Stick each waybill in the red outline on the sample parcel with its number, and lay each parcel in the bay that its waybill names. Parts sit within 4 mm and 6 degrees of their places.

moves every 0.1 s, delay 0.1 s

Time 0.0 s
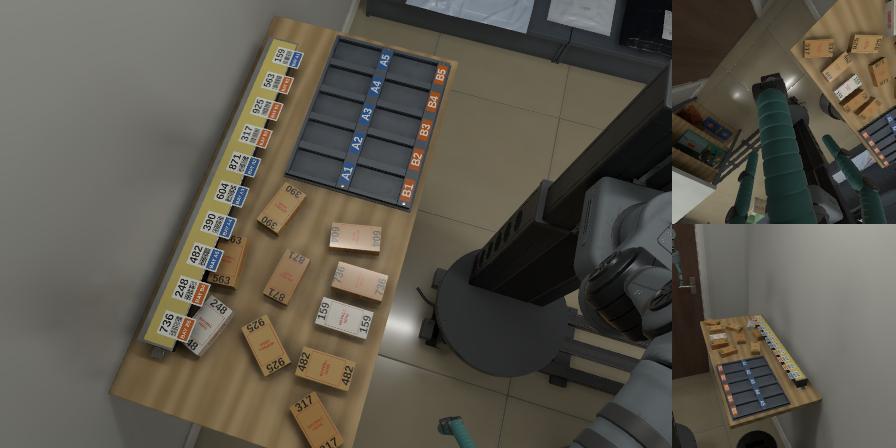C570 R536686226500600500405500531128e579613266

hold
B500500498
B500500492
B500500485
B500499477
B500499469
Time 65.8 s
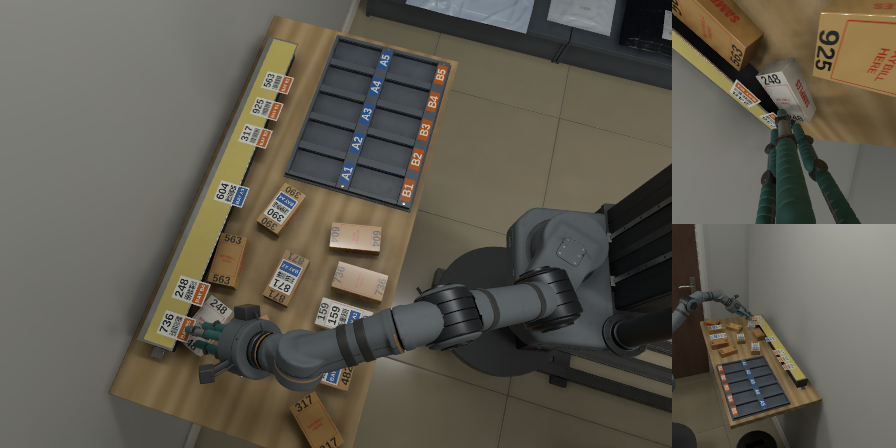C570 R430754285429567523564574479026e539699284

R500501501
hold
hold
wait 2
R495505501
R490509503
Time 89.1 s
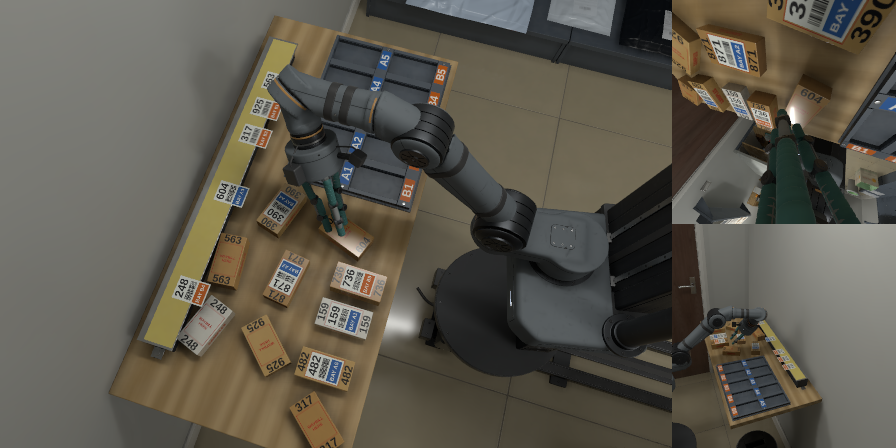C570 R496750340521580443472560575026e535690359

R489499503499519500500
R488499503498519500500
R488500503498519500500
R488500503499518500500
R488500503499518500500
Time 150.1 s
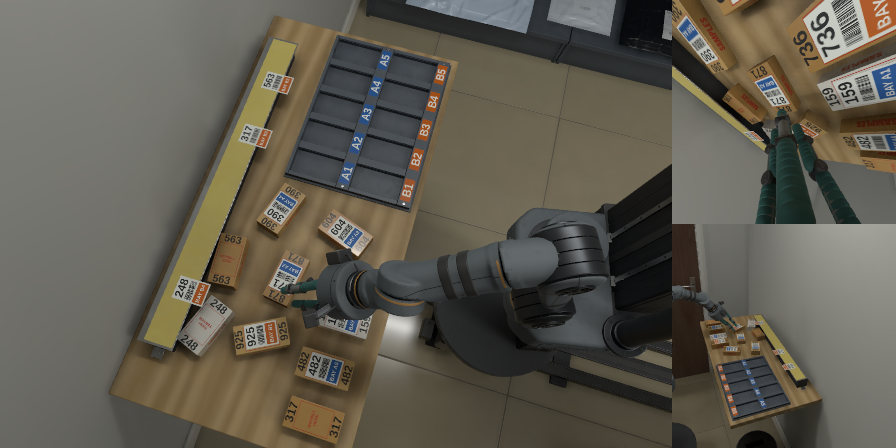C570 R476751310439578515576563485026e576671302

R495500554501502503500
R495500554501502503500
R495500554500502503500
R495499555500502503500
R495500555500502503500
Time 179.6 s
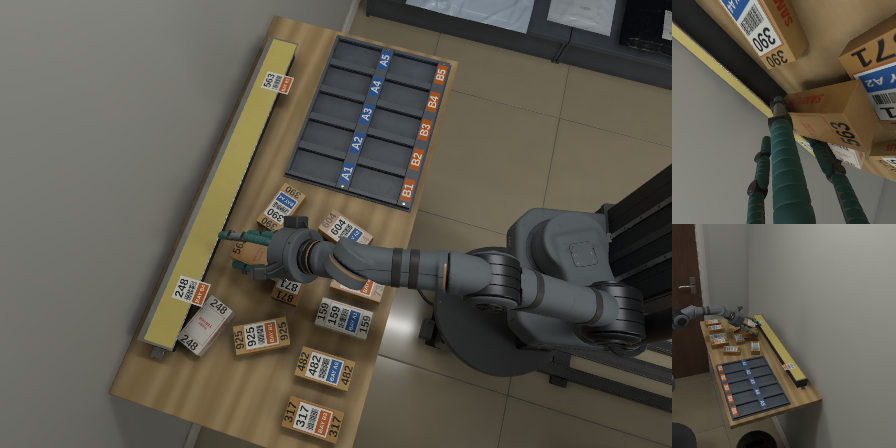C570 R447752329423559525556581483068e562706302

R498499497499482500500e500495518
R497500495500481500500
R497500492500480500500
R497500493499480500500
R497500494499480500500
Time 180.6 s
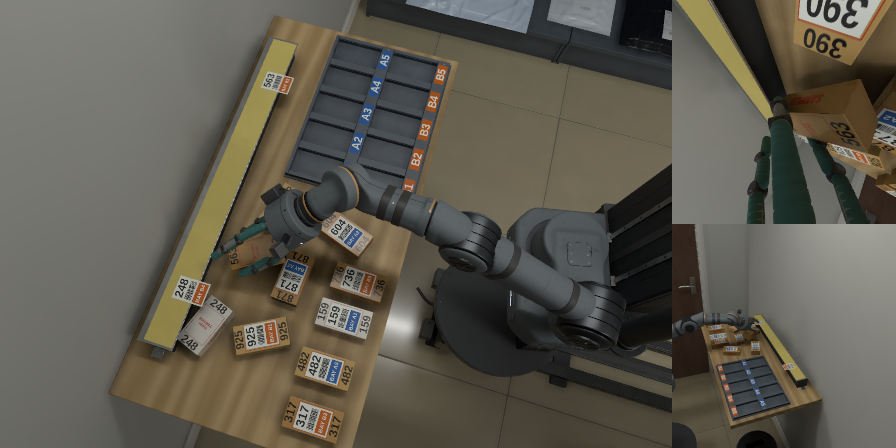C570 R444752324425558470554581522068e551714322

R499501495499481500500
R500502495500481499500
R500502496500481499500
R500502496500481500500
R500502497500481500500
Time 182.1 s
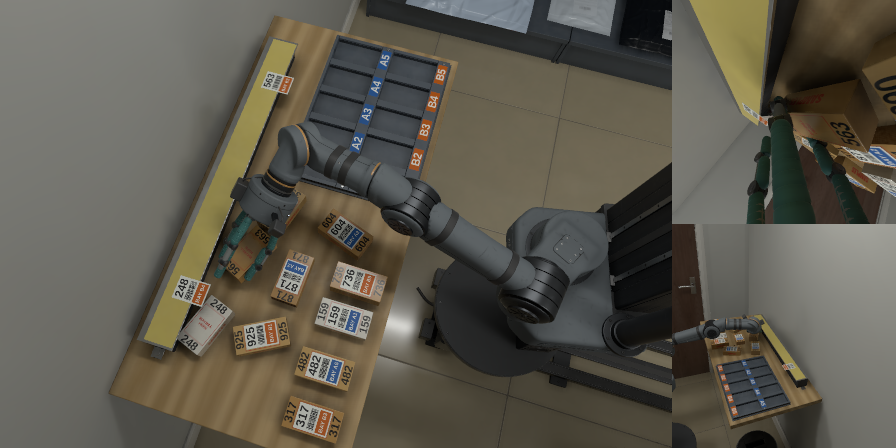C570 R443758320446560441539580545068e534719335

R501509501
R500509503
R499506501e500506500
R500502499
hold
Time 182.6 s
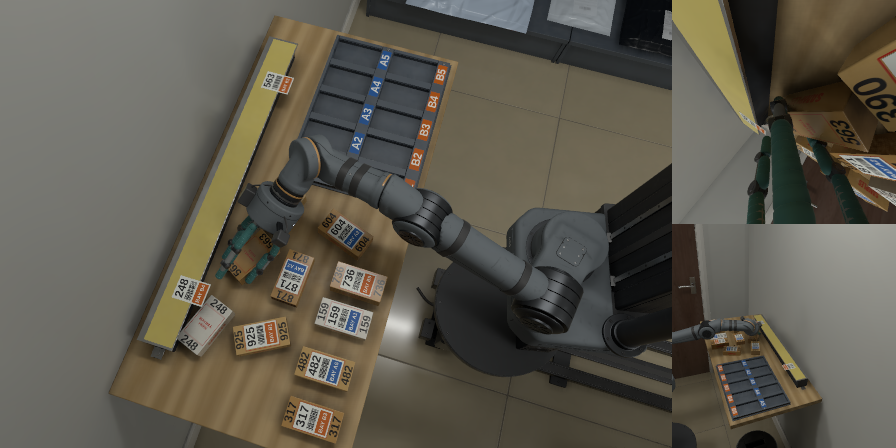C570 R443761320443560444540580544067e536721333

hold
R500502499500500500512
hold
hold
hold
hold
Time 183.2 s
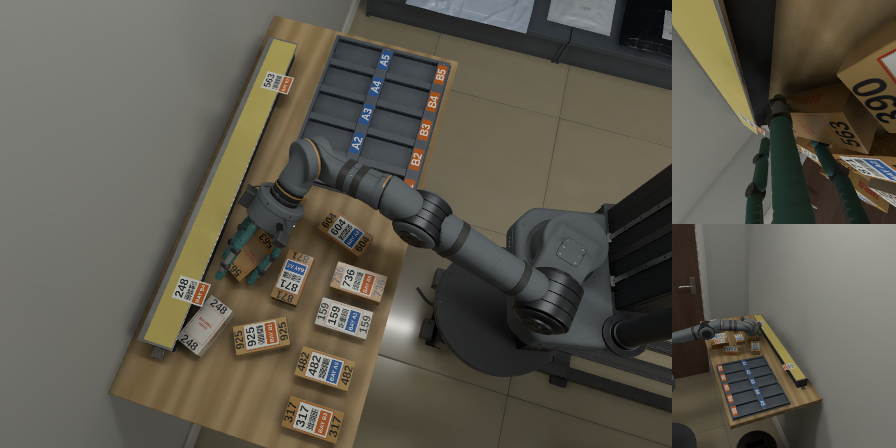C570 R443762320443560444540580544079e536722333

hold
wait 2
R500482500
R500468500
R501474500
hold
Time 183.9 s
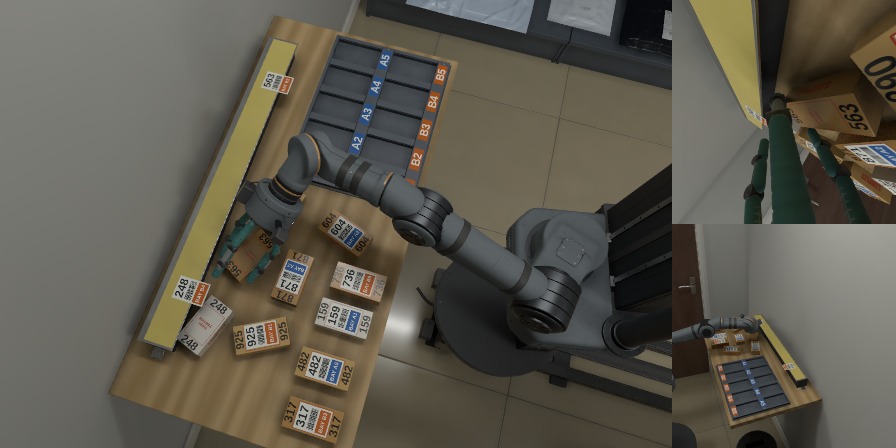C570 R443753320443560444540580545080e536717333

R500500500
hold
R500498502500500500460
R503491510500503499460
R507484521501507499460
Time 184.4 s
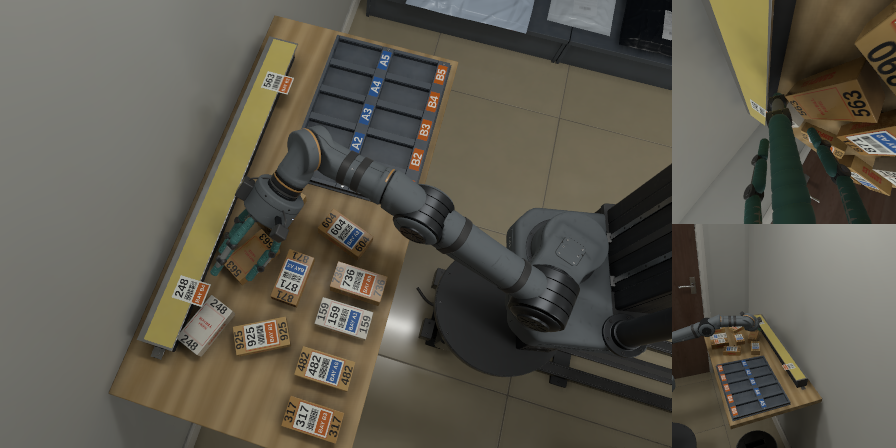C570 R443752320443560444541580544078e537715333

R512487536501511499460
R516495546500513499460
R517501552500515499466
R517501552500515499500e522501511
R518501552501515499500
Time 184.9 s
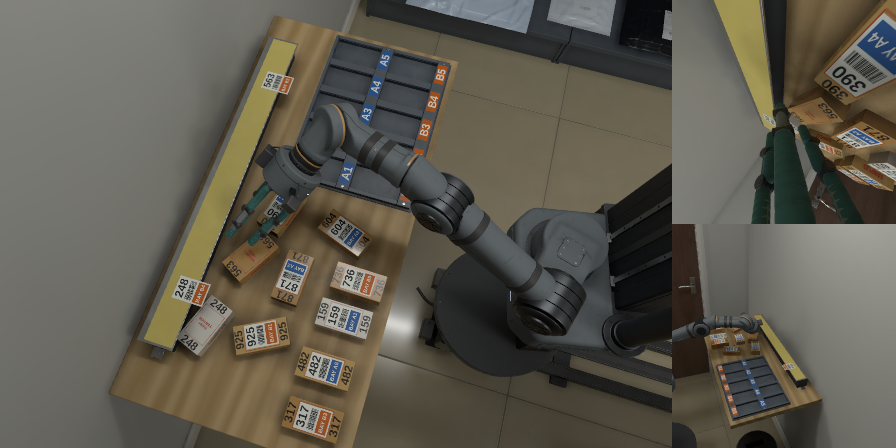C570 R451748342433561459551579534037e548712338

R517502552501516498500
R517501552500516498500
R517501552500516499500
R518502553500516499500
R518501552500515498500e511501512
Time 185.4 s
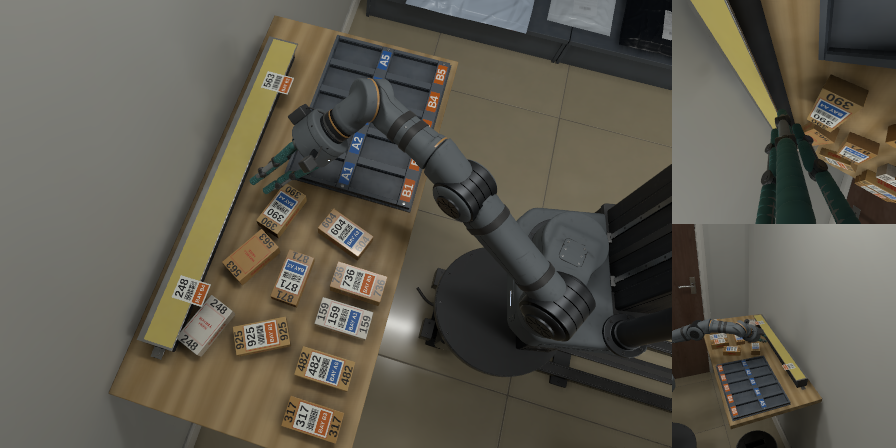C570 R460749370425563480560578518026e557710344

R518501552500515498500
R517502552500516499500
R518502553500516499500
R518501552500516499500
R518501553500516498500
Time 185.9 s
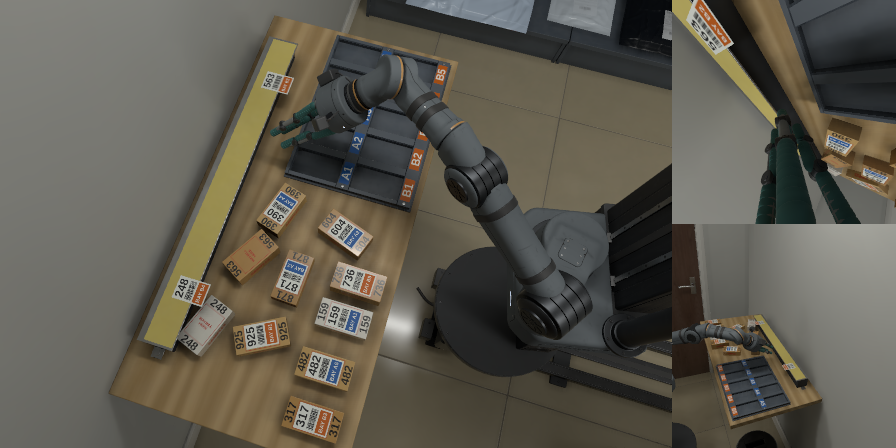C570 R470749398424565501565576499026e561710351

R518501552500516499500e502501515
R515503550500515499500e500506515
R511505547500514499500
R501509534500510499500
R494512521500505500500
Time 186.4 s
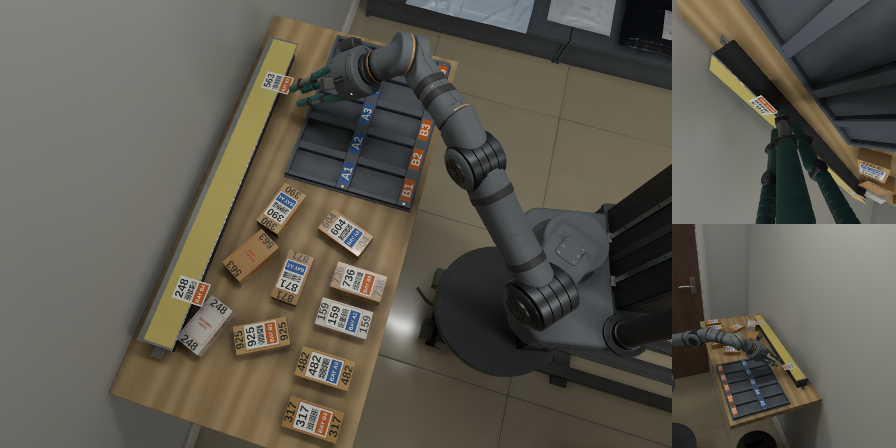C570 R478751425429567521564574481026e559712360

R493508509501502500500
hold
hold
hold
hold
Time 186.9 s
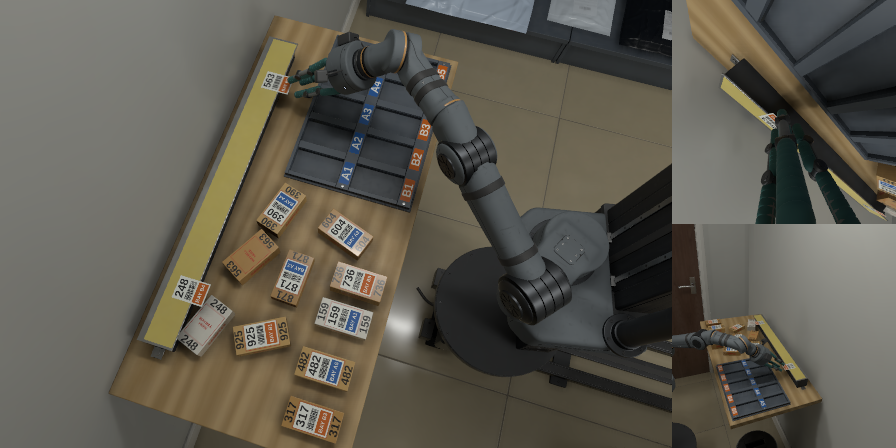C570 R476754428429567523564574480026e558714361

R495504501
R491508502
R488507503
R488502504
R490495503
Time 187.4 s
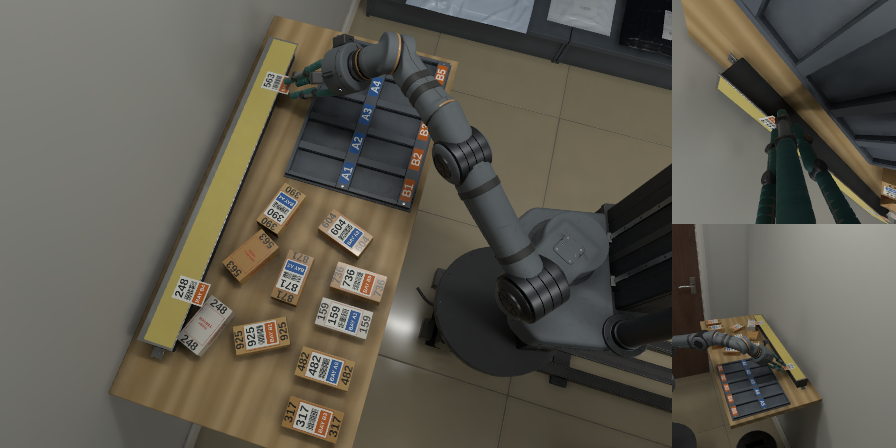C570 R472756429429567523564574480026e554715363

R494492502
R495494501
hold
hold
hold
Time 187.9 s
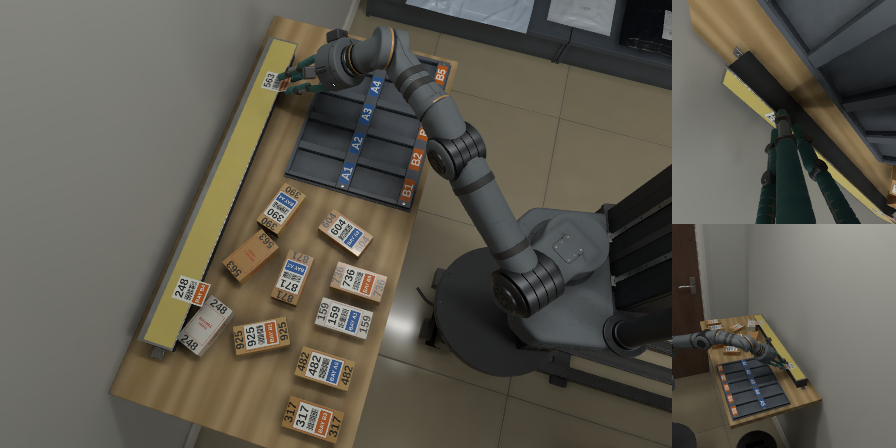C570 R470754430429567523564574480026e553714364

hold
hold
R501500500500500500474
hold
hold
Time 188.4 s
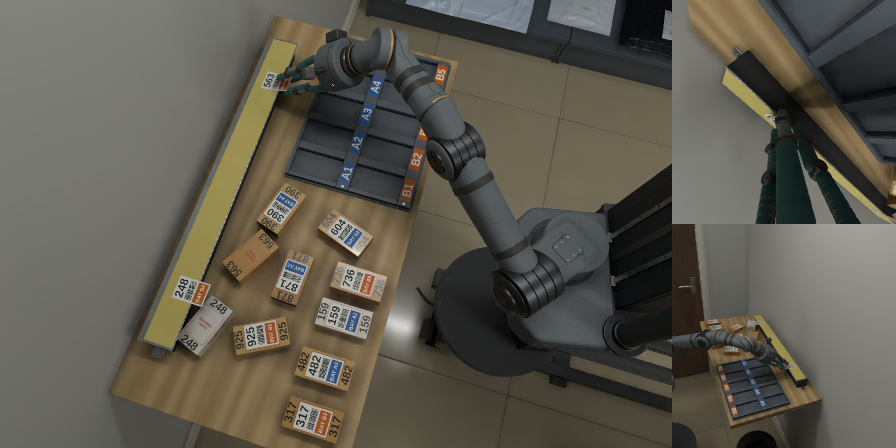C570 R470754430429567523564574480022e553715364

hold
hold
hold
hold
hold
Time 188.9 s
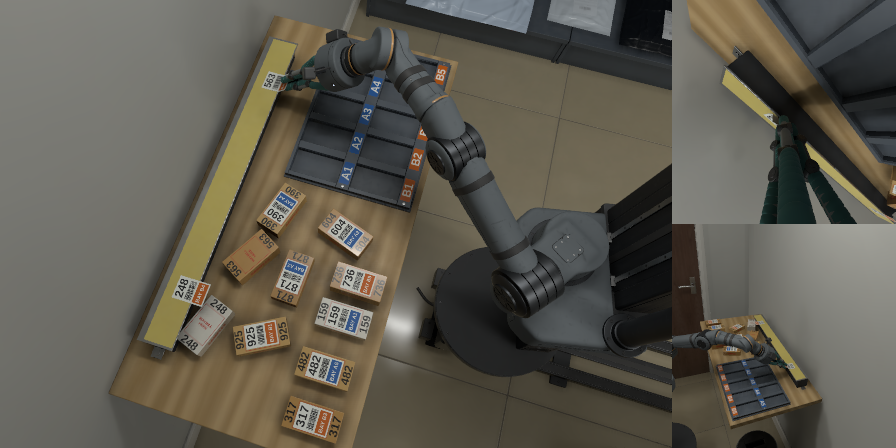C570 R470754430429567523564574480005e553714364

hold
hold
R498493500
R497483500
R498474496
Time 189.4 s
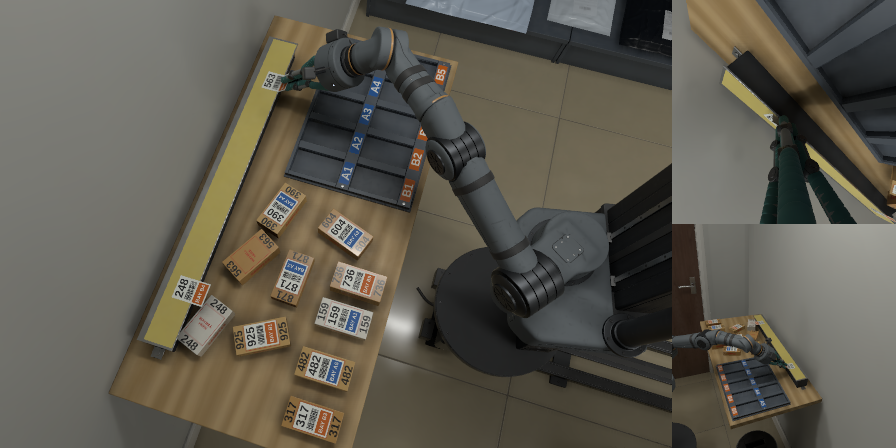C570 R470752430429567523564574480005e552713364

R499471490500498500500
R497475473499492498500
R493484458499487496500
R490493448499484495500e495491486
R489499444499484495500
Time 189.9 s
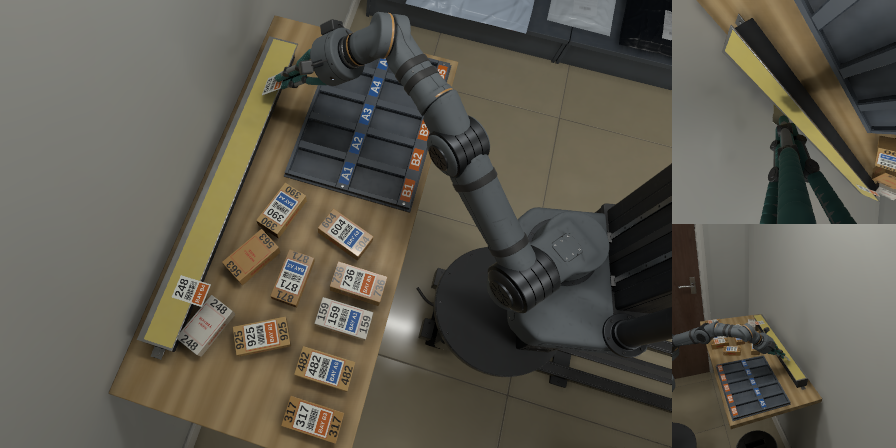C570 R467740417429570513568572488005e551705359

R490501446499484495500
R490501446499484495500
R490501446500484495500
R490501445500484495500
R490500445500483495500
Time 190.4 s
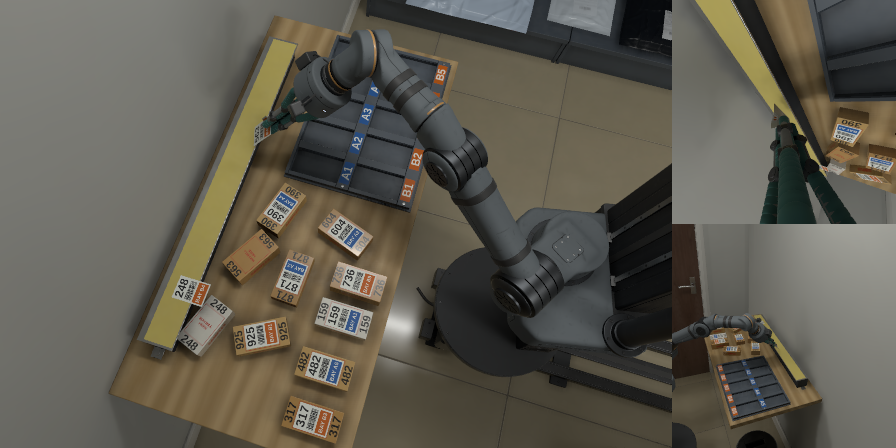C570 R462740388435575493575566509004e547700350

R490500446501484495500
R491501447501484495500e486499485
R491501445501484495500
R490500446501484496500
R490500447502484496500
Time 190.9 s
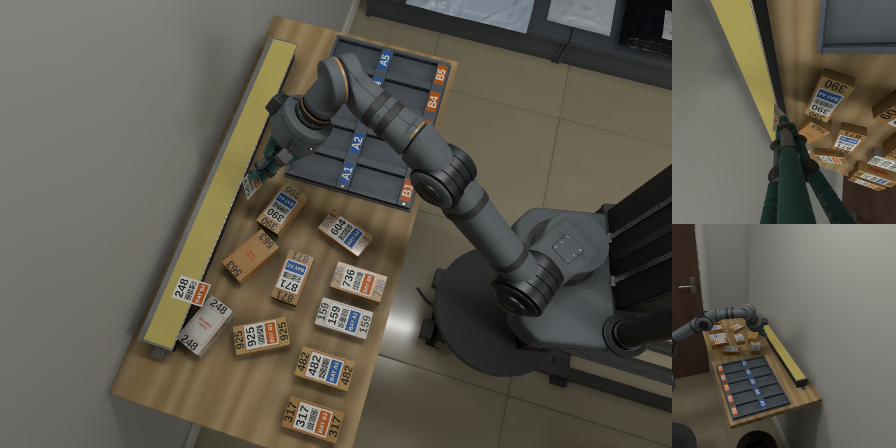C570 R456741358447581477575558533004e540698341

R490500448502484496500
R491501448502485496500
R492504452502486497500
R494508459501488498500
R498515477501492498500
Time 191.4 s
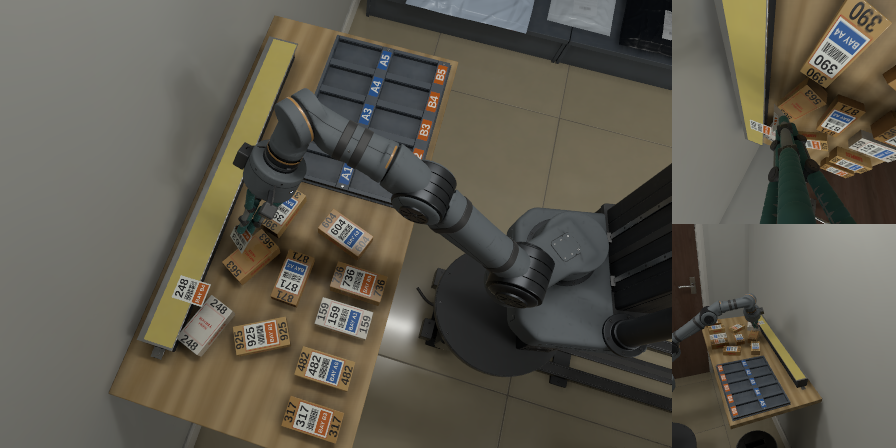C570 R451742332460586468566551555004e531698333

R503519496e500509495
R507518506
R508513507
R505507504
hold
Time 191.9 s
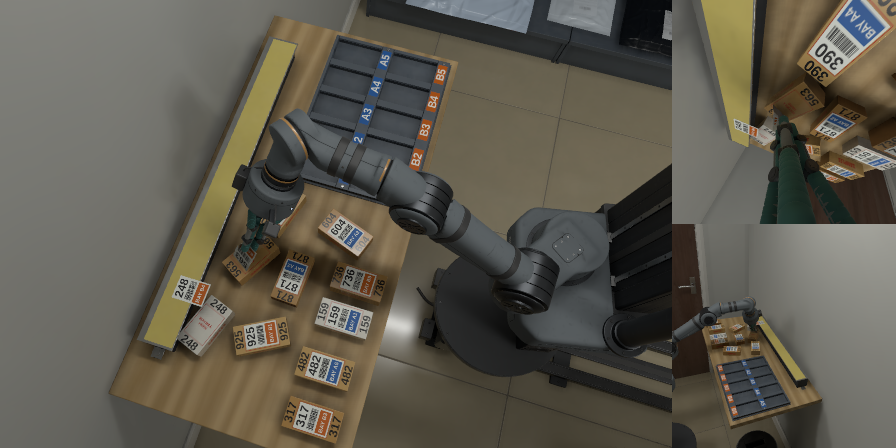C570 R454750330463586466564550558004e533701332

hold
hold
hold
R502504502501498499500
R503508503502496498500
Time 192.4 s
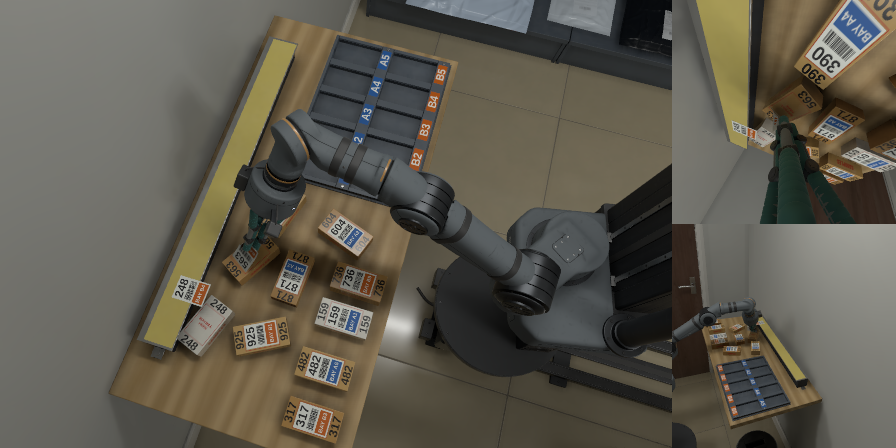C570 R454750330463587466564550558004e533701332

R503509503502496498500
R502508502502498498500
R502508501502499498500
R502508501502499498500
R501508502502500498500
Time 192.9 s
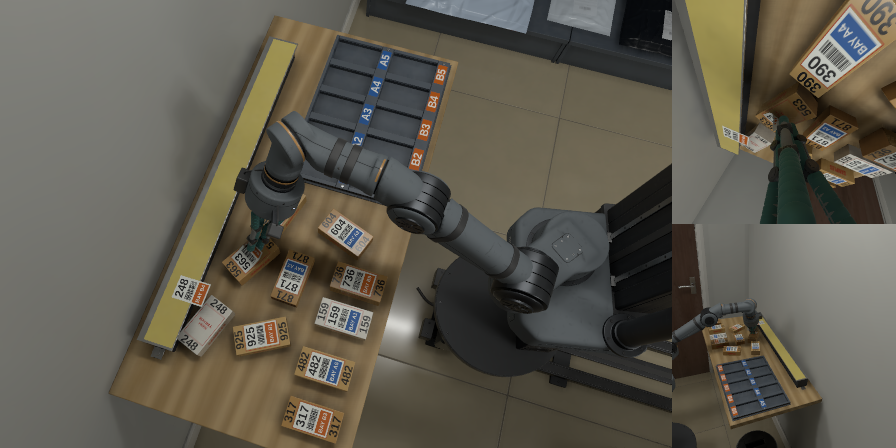C570 R455755331468589468563545563004e531702332

R501508501502500499500
R500508500503500502500
R501508499504500504500
R501505499
hold
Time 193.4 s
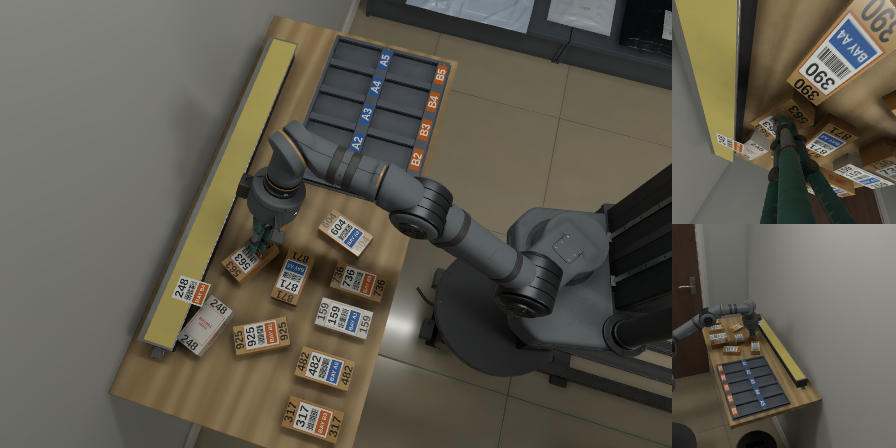C570 R455758331465590472562544565004e534702329

hold
hold
R500504501500500499512
hold
hold
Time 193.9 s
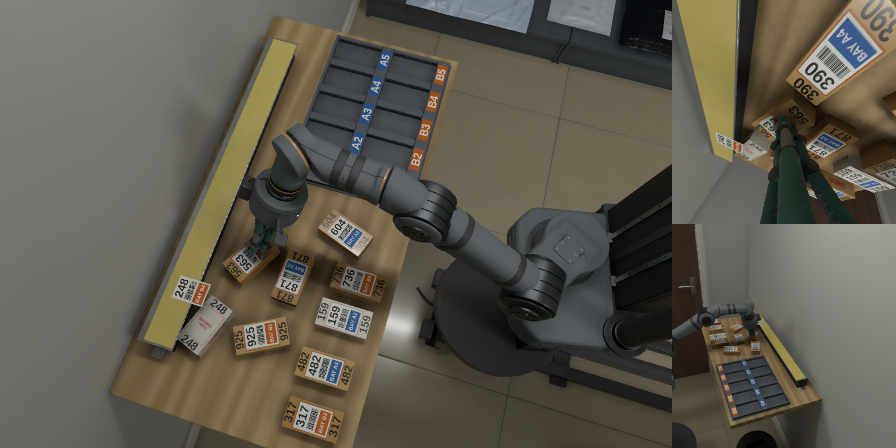C570 R456759332466590472562544565007e534702329

hold
hold
hold
hold
R499503500496500496500
R498503501493500492500
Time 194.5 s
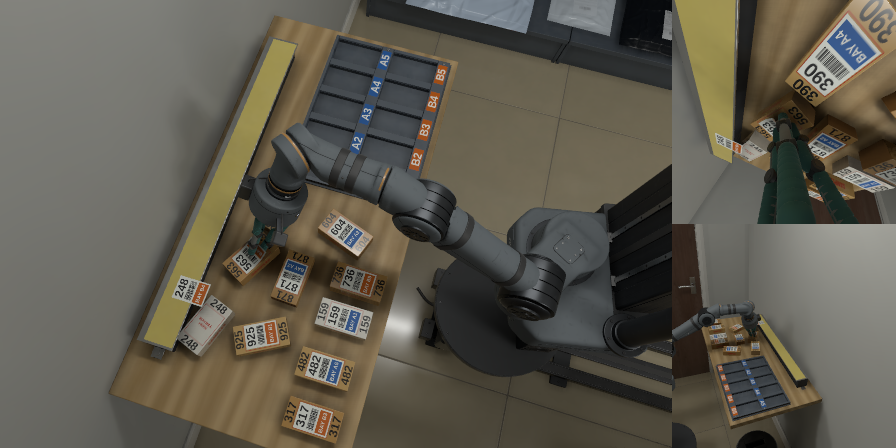C570 R456759331467590472562543565017e533703331

R498503502494500493500
hold
hold
hold
hold
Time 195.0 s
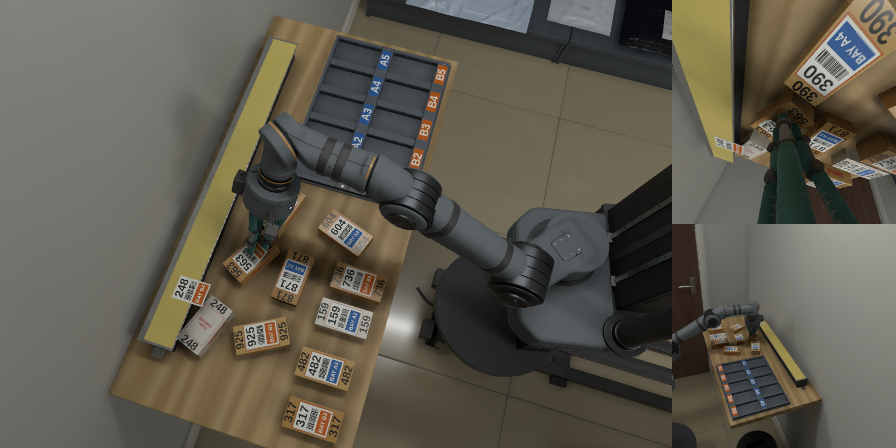C570 R455758332473590466565543563017e529703335

R500504499500500500512
hold
hold
hold
R499504499499500499500
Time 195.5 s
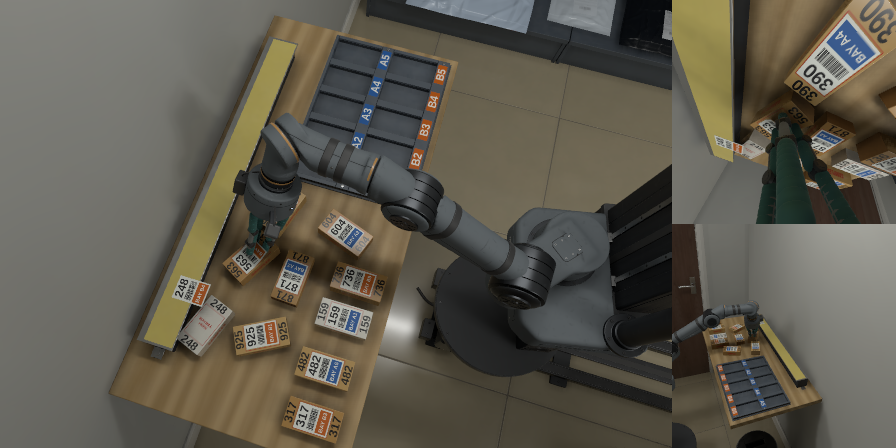C570 R455758332472590467565543563028e529703334

hold
hold
hold
R501500501502500501500
R503496503503500503500
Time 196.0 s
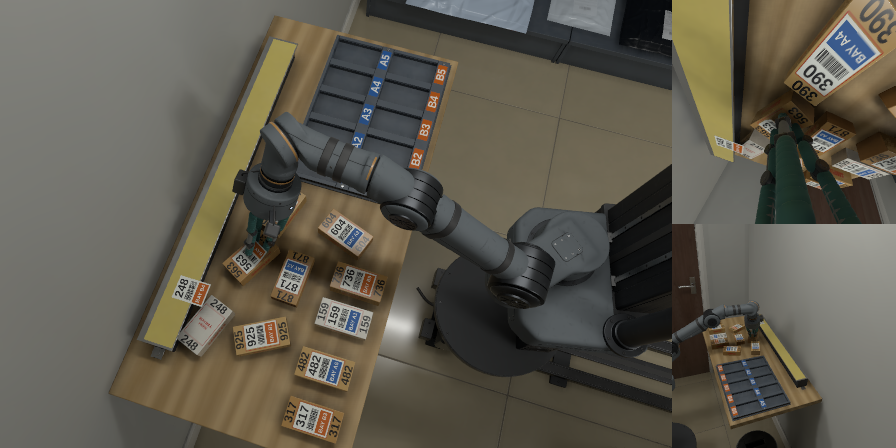C570 R455758332472590467565543563028e530703334

R507493507502500504500
R509492509499500503500
R506495507
R502499502
R500500499500500500500
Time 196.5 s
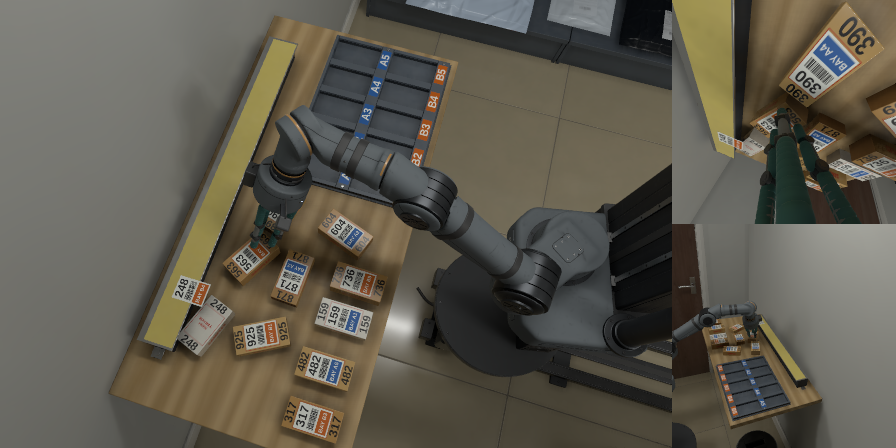C570 R458756335468589468563546563030e534701334

hold
hold
hold
hold
R493500491498501502500
R487501484496502504500
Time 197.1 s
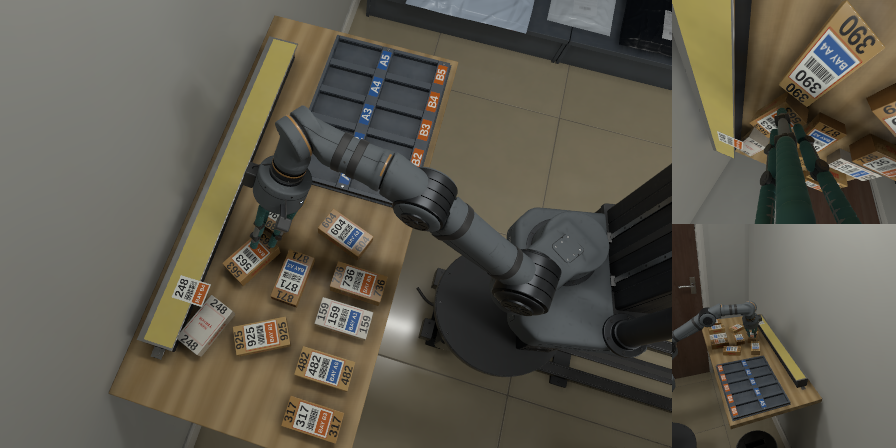C570 R458756335467589468563546563030e534701333

R489506486497502503500
R495509494
R499507499
R499503500
R499498500
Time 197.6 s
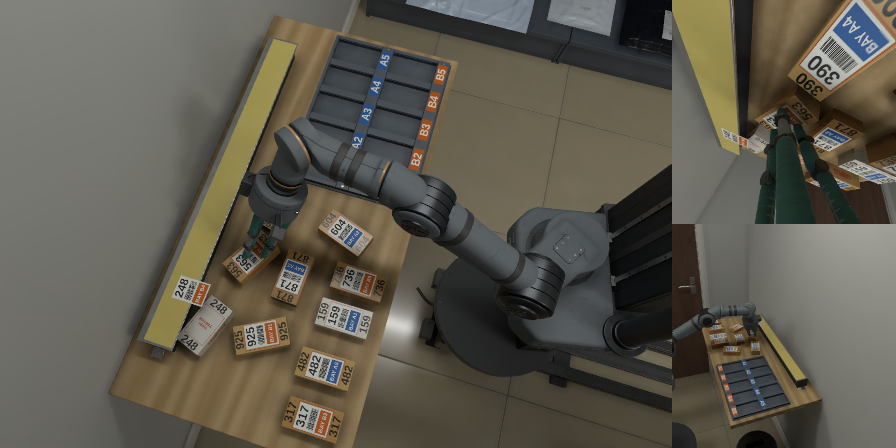C570 R454757330463586465562551559029e534703331

R496493497
R485493486
R476497476e480511494
R480506481
R492511493
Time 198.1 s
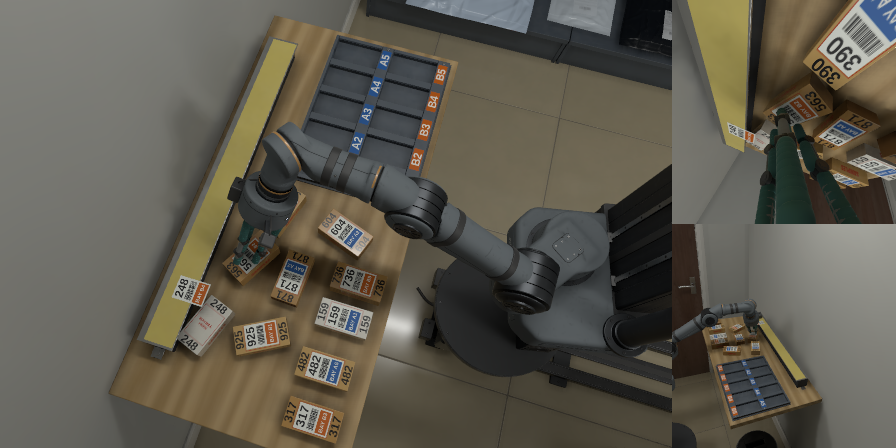C570 R447756323464587465563550560030e528706330

R500507501
hold
hold
R501493493500503500540
R503485484500507500540
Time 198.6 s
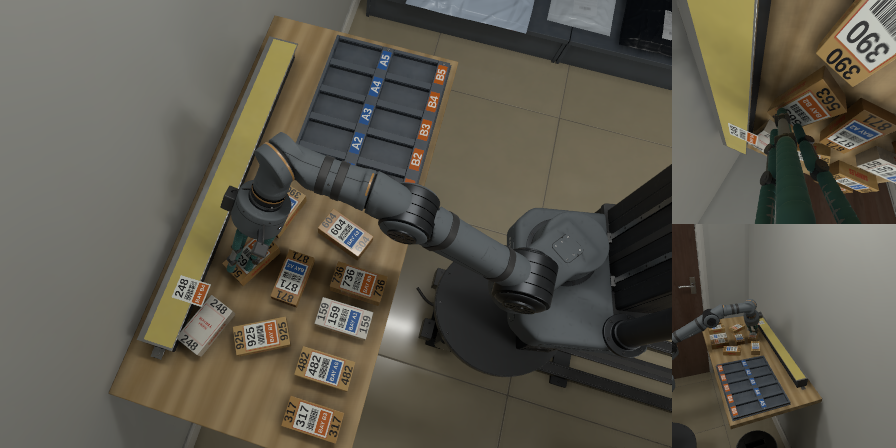C570 R447757323463586465563550559029e529706328

R507485470499512501540
R510493462499517502540
R510498457499519502537e533498454
R510500456499519502500
R510501456500518502500
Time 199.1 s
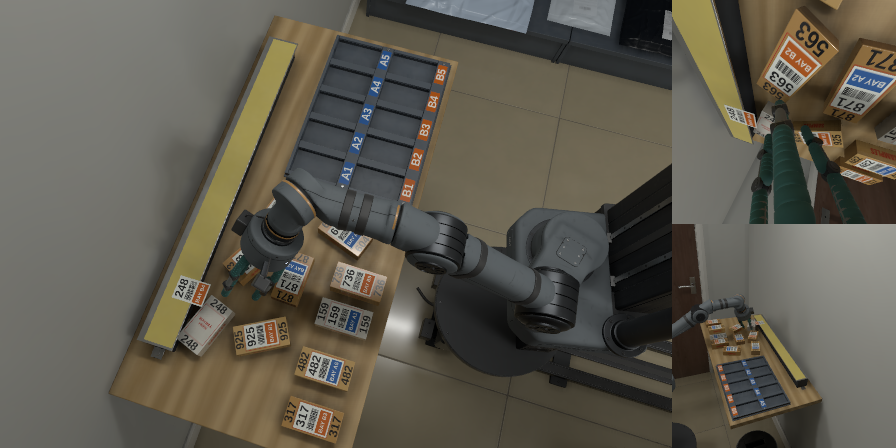C570 R450753305453585475575553539065e543703308

R511502456500517502500
R509504462500516501500
R506506472500515501500
R503505485500510501500
hold
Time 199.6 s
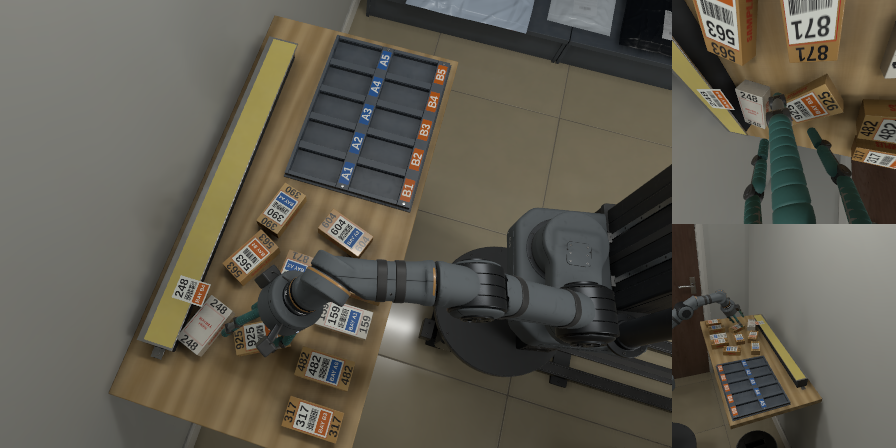C570 R455755285445583489581556516080e554703292

hold
hold
hold
hold
hold
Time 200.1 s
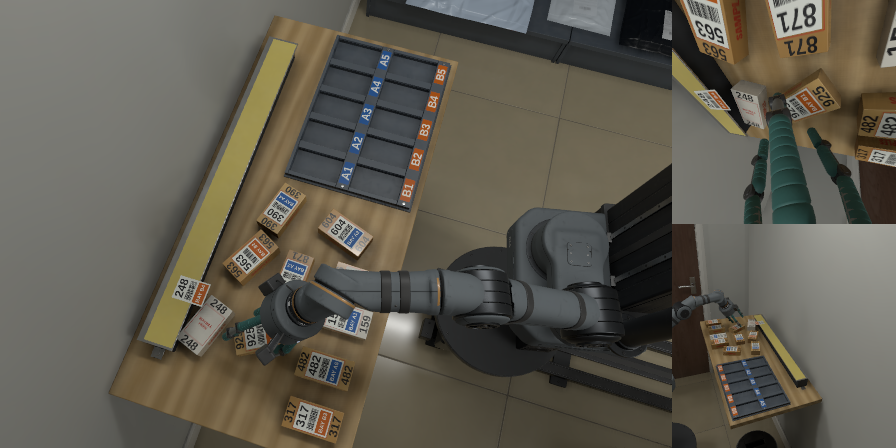C570 R455755285445583490581556515080e554703292

R500509500
R500517499
R501520499
R501515500
R501509500
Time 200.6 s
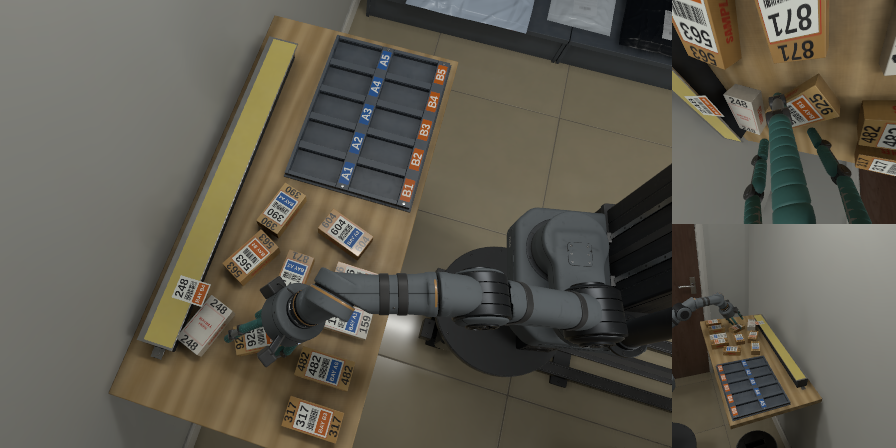C570 R455761285445583490581556515080e555706292

hold
hold
hold
R500500500500500500485
Re499503500
hold
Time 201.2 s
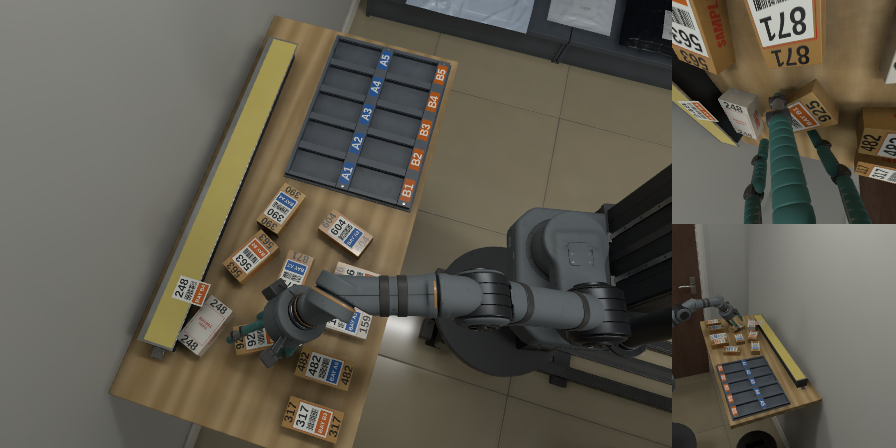C570 R455763285445583490581556515076e555707292

hold
hold
hold
hold
R500500500500500500507
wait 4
R500485500
R501470502
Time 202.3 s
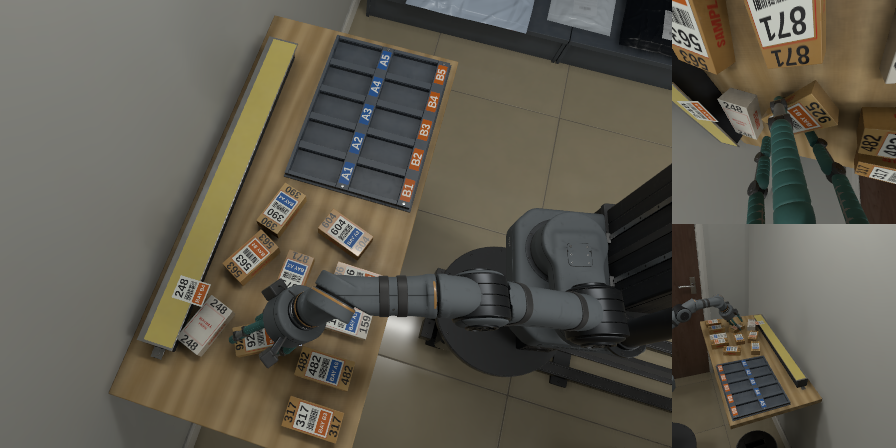C570 R455763285445583490582556515068e555706292

R508464512500501500500
R516470523500503500500
R523482534500506500500
R528494540500507500500
R530501544500507499500
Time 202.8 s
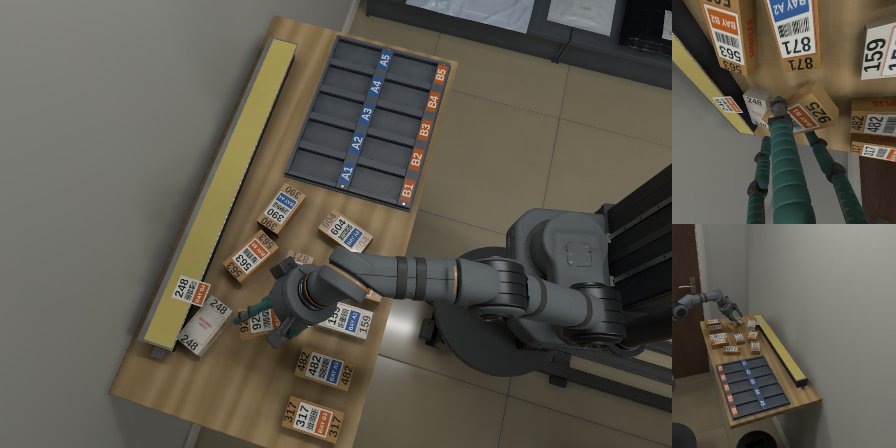C570 R463748296444582493582557510068e564697297

R531501545500507499500e530481516
R530501544500507499500e528475514
R531501544501507499500e526475512
R531501544501507499500e523476510
R530500544500507499500e520477509
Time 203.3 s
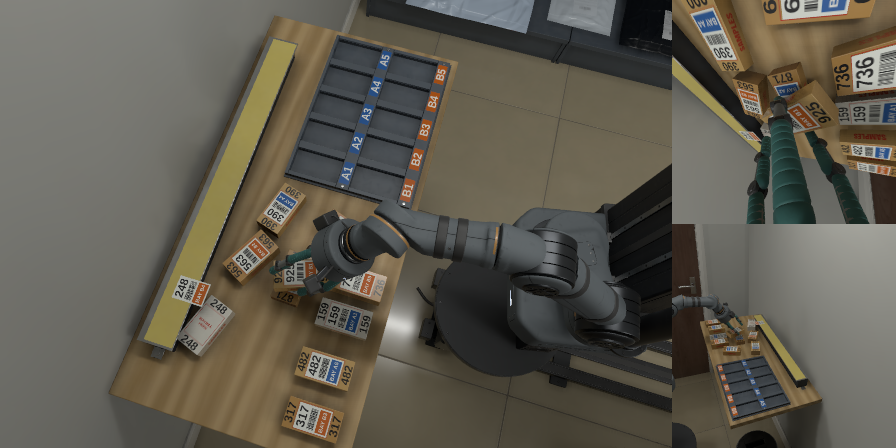C570 R479749319443582500582557500068e579685304

R530501544500507499500e517479508
R530502544500507499500e514481507
R531501544500508499500
R531501544500508499500
R531501543500507499500e509493508
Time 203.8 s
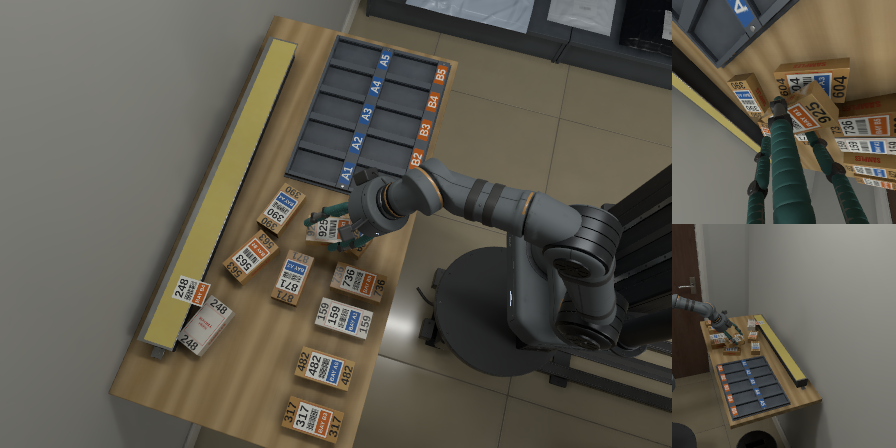C570 R495749343444582508581557488068e588677308

R530501544500507499500
R529501544500507499500
R530502543500507499500e501493507
R528505539501507500500e497493507
R522510534501506500500e495496508
